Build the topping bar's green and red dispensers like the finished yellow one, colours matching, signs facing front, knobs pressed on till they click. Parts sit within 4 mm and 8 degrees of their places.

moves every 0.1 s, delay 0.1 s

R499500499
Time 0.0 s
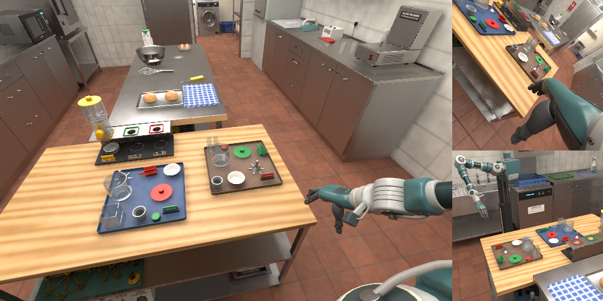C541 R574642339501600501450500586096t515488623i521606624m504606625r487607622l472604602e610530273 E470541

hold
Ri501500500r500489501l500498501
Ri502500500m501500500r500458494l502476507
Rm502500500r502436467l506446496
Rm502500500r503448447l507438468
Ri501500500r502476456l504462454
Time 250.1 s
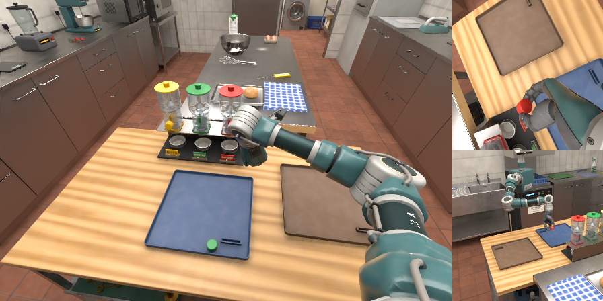C542 R522622388497554584539578452025t516528624i523568625m507566625r490543556l478541551e578582314 E477542

R455511521523518512500
R462511526523517511500e461517508
R469510530522516510500e463507509
R479507531520515509500e468497510
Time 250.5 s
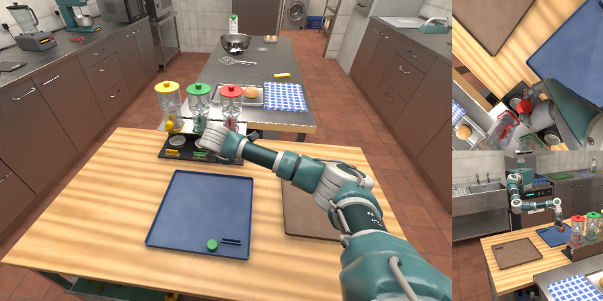C542 R505625399514525596515595473025t516528624i523568625m507566625r490543556l478541551e562591318 E477542

R487504530518513508500e472492510
R495502526515510506500e478494507
R499501521512508505500e482494506
R501500512507505503500e489495504
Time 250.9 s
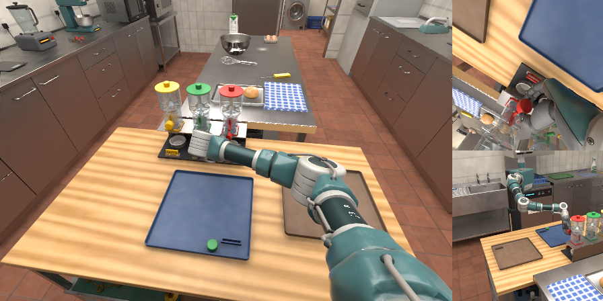C542 R501627411529504595502600495025t516528624i523568625m507566625r490543556l478541551e549589322 E477542

Re496496502
hold
R501499499
hold
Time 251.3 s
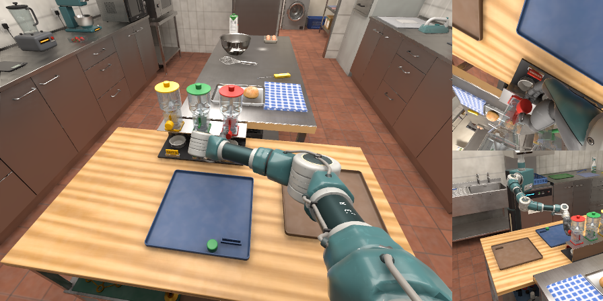C542 R501627413532501595500600499025t516528624i523568625m507566625r490543556l478541551e547588323 E477542

hold
R501498503502499500500
R503497507503499499500e499494502
R503498508503499499500e498492503
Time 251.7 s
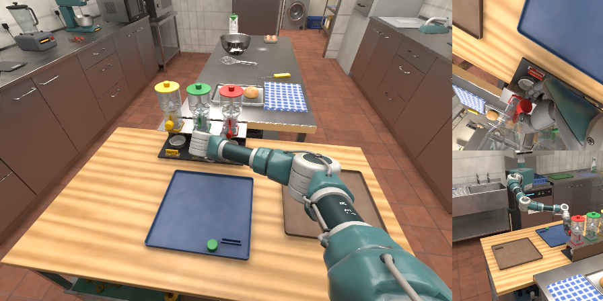C542 R502626415532499595500600501025t516528624i523568625m507566625r490543556l478541551e547587323 E477542

R501498506e496492504
R500500504e496494503
R500499503e495494503
R500500503t504541480e495495502
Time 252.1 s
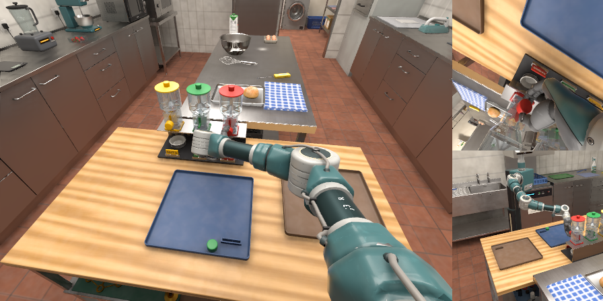C542 R502626418531497595501600503025t516528624i523568625m507566625r490543556l478541551e546584324 E477542

R500499504e495495502
hold
hold
hold
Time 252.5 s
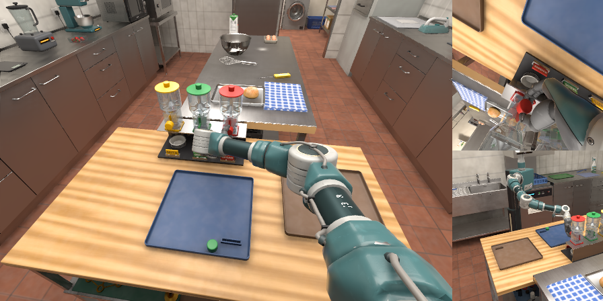C542 R502626419531497595501600503025t515528624i523568625m507567625r490543556l478541551e545582325 E477542

hold
R500500499
R500500501
R500500502e496495502
R499499502e495492503
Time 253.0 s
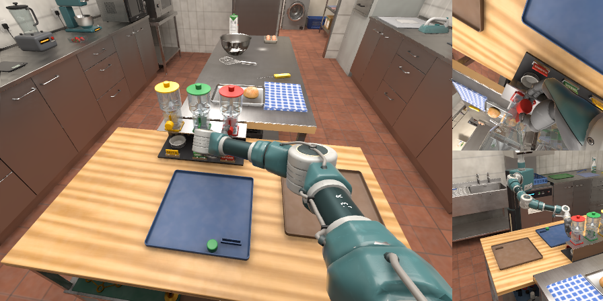C542 R502627420531497595501600503025t515528624i523568625m507566625r490543556l478541551e545582325 E477542

R500499502e495493503
R500500502e495495502
R500499502e495496502
R500499502e495496502
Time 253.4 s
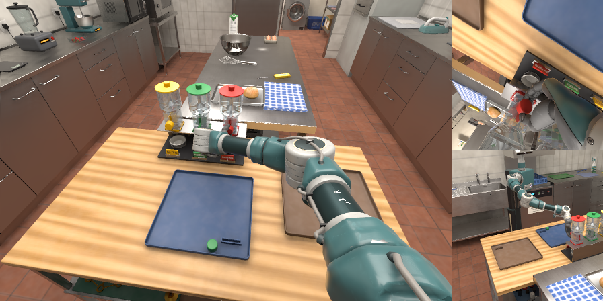C542 R502627421531497595501600503025t515528624i523568625m507566625r490543556l478541551e544579327 E477542

R501500503e495496502
R500499499e499501500
hold
hold
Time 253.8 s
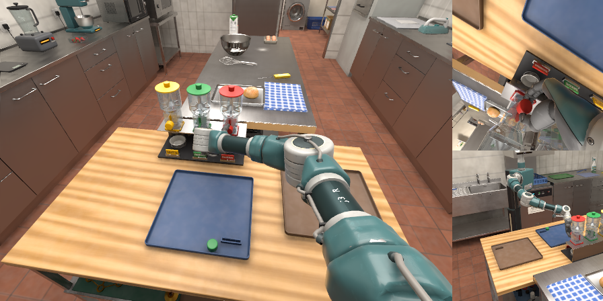C542 R502627421531498595500600502025t515527624i523568625m507566624r490543556l478541551e543578327 E477542

hold
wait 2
R500499497
R500499495e500497501
R500499494e500494502
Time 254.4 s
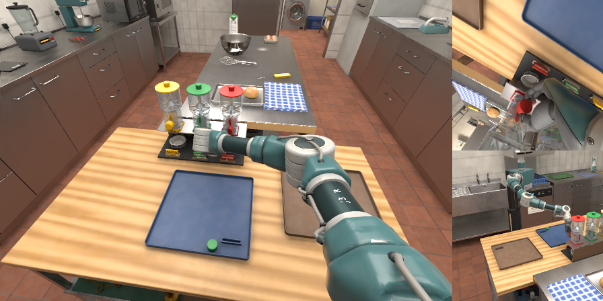C542 R502627421531498595500600502025t515528624i523568625m507566625r490543556l478541551e544578327 E477542

R499498494e499494502
hold
hold
hold
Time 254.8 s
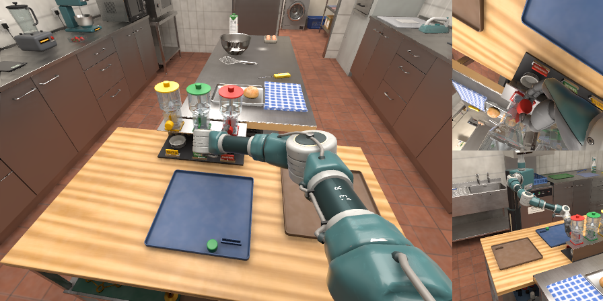C542 R502626419531497595501600503025t514528624i523568625m507567625r490543556l478541551e544576327 E477542

hold
hold
hold
R500499499t503529490i499485496m498486495
Rt501507498i500496499m499496499
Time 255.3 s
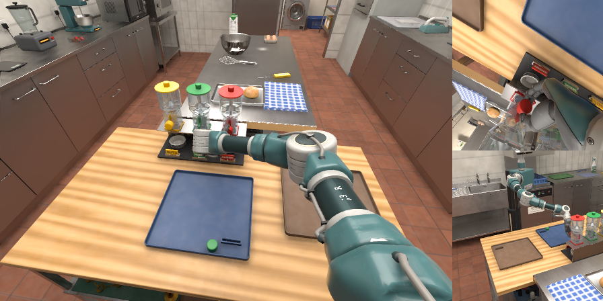C542 R502626419531497595500600503025t514528624i523568625m507567625r490543556l478541551e544576327 E477542

Rt500499500i500501500m500501500
Rt500499500i499502500m501502500
Rt500499500i499502500m501502500
R499499497t500499500i499502500m501502500
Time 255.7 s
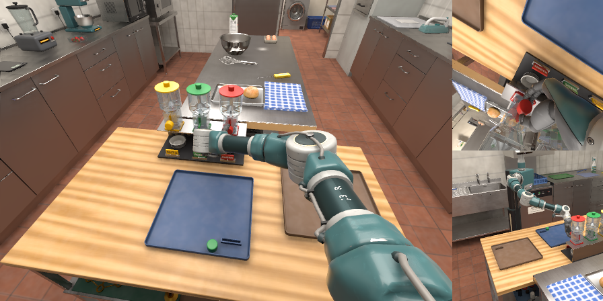C542 R502626420531497595500600503030t514524624i523570625m507569625r490543556l478541551e544576327 E477542

R498499489t500493500i500507500m500507500r500499502l500499501
R497498480499500501500t501494500i500504500m500505500l501498503
R498496469496502503500i501504500m499504500r500498506l501498505
R497493461492503506500i501500500r500499504l500499504
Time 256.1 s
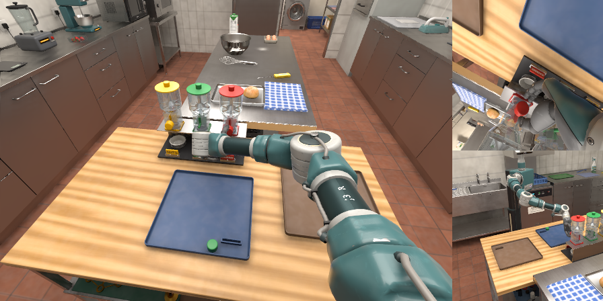C542 R502626414531499595499600501041t515519624i523575625m507574625r490542558l479540553e546576327 E477542

R495490453489505510500i501499500
R492488448486507514500i500499500r500500502l500500502
R490492445485509516500
R490497444485511517500t500501500r500500502l501500502e514498497
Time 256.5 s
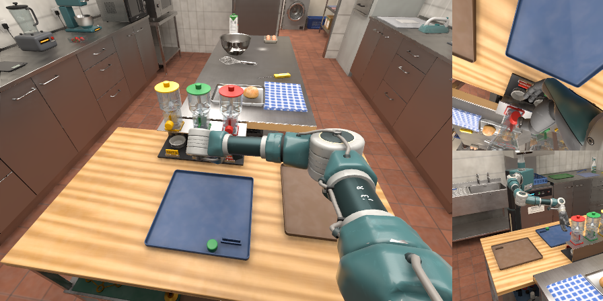C542 R499623395536520591483597485042t515518624i524575625m506575625r490541562l478539557e555574326 E477542

R491500443485513518500r500500502
R492500443485515519500l500500502
R492501442485517520500r500500502
R492502443485518521500
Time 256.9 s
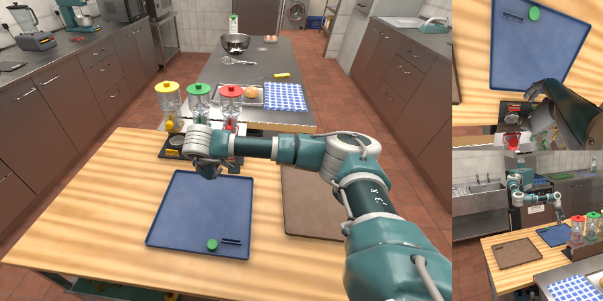C542 R496624371542548577454584472041t515519624i524575625m506575625r490541564l479539559e561574324 E477542

R492503445485520522500r500499501
R493504446485522522500r500499501
R494506449486523522500e523509487
R495509451487524521500
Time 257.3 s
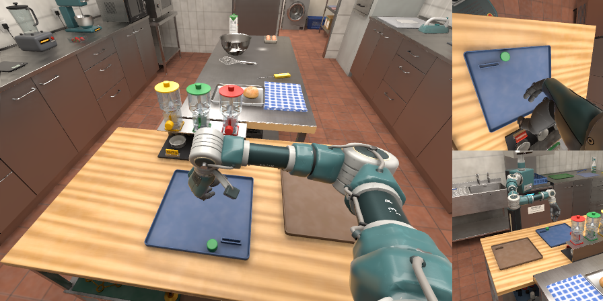C542 R493627348541575552423559475041t515519624i524575625m506575625r490540566l478539559e569579320 E477542

R495513455488524521500
R496516459488523520500
R497514470491518516500
R497512480494513511500e513526479
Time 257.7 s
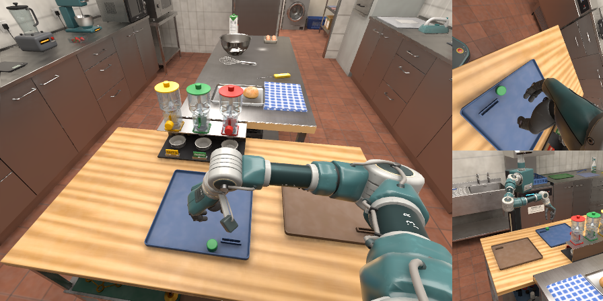C542 R491633330529592526405531496041t515519624i524575625m506575625r490540566l478539559e579584313 E477542

R497511486495510508500e506545471
R498512487495510508500e503551465
R500512488496511508500e502548461
R500517487495514510500e500550451
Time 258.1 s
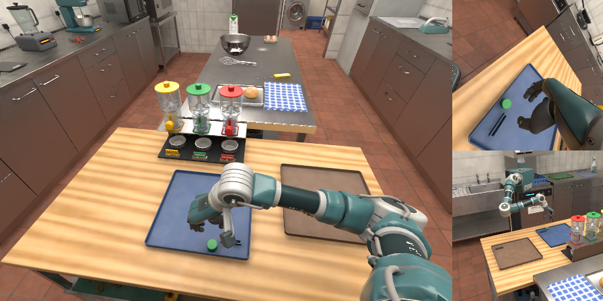C542 R490638324520597515402518510041t515519624i524575625m506575625r490540566l478539559e582599302 E477542

R500523487493517513500e498552440
R501526490493518513500e497544439
R502525495494516511500e496532447
R501517498496511507500e497518466
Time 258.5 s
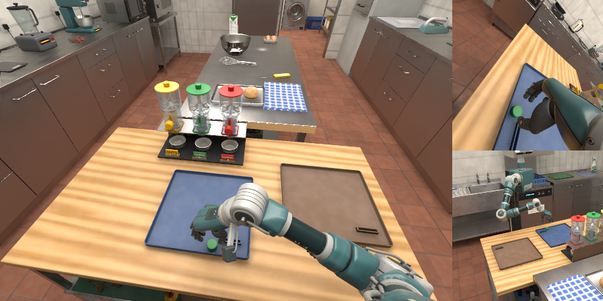C542 R489648319504600503405503531041t515519624i524575625m506575625r490540566l478539559e581619280 E477542

R500508499498505503500e499507485
hold
hold
R498501501
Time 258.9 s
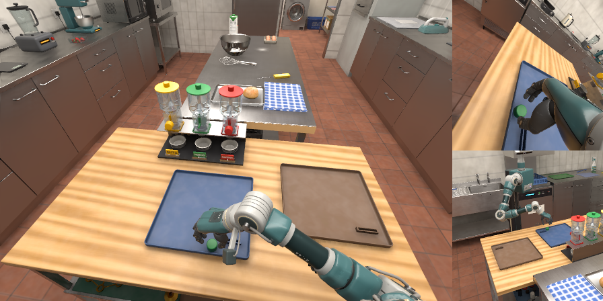C542 R490651319500600499407500538041t515519624i524575625m506575625r490540566l478539559e580624271 E477542

R498503504e493506496
R498507505e488511490
R498512504501501500500e485513485
R498516503e485513482
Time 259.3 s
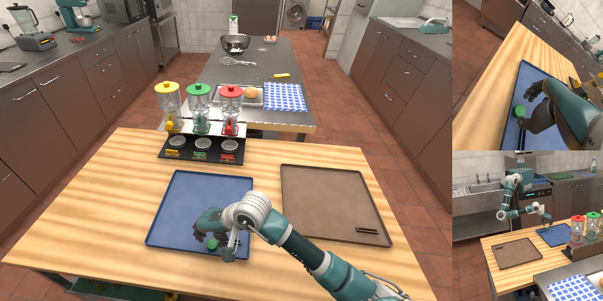C542 R489653321500600499407500538041t515519624i524575625m506575625r490540566l478539559e577626270 E477542

R499519501e485513481
R500518500e488510484
R500514499t500503500i500497500m500498500e492507488
R500508499t500505500i500495500m500496500e495503493
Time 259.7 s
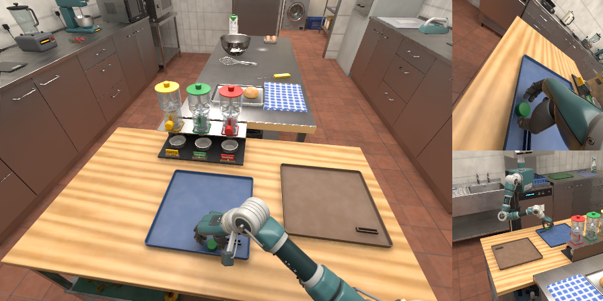C542 R489661322500600500408500538041t515519624i524575625m506575625r490540566l478539559e571632262 E477542

R500504499i500495500
R499502499t500504500i500495500m500496500
Rt500504500i500495500m500496500
Rt500504500i500495500m500496500
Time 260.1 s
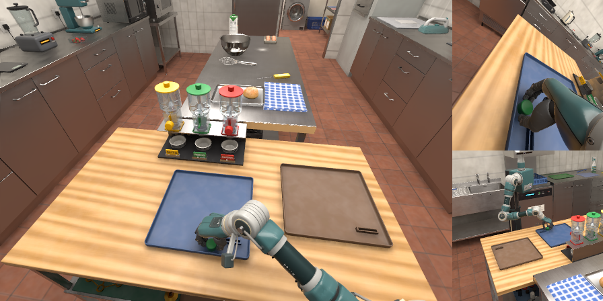C542 R489663322500600500408500538031t515524624i524569625m506570625r490540566l478539559e570633260 E477542

Rt500499500i500500499m500496500
Rt501509498i499496499m500497499
Rt502527491i498488496m499490496r500500498l501500498
Rt505542482i498480493m499483492r500500497
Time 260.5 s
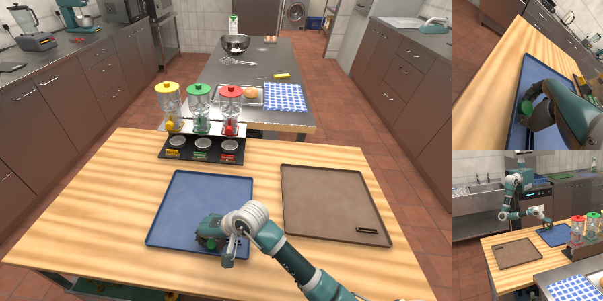C542 R489663322500600500408500538028t515524624i523567625m506568625r490540566l478539559e570633260 E477542

Rt505543480i497477492m499480491l501501497
R500498499t505542480i497477492m499479491r500500497
R500490499r500500497l500500498
R499481500500498499500l500500498
